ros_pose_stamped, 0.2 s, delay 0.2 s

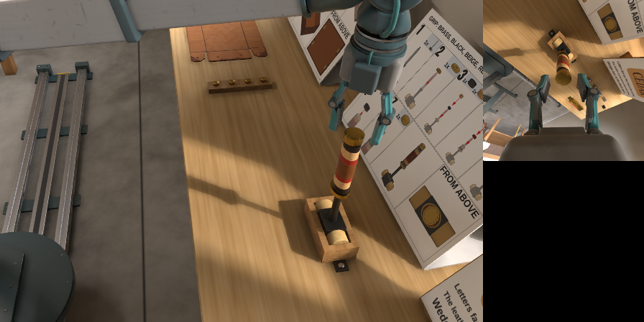R 829 -321 263, 0 0 -100, 79 -61 0, 50. Camera 570 -795 703, 13 69 -71, 99 -17 2
pose: {position: {x: 0.8295, y: -0.3210, z: 0.2633}, orientation: {x: 0.896, y: 0.443, z: 0.000, w: 0.000}}
gripper: {position: 0.0500}

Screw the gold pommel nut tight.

pose: {position: {x: 0.8293, y: -0.3209, z: 0.3345}, orientation: {x: 0.896, y: 0.443, z: 0.000, w: 0.000}}
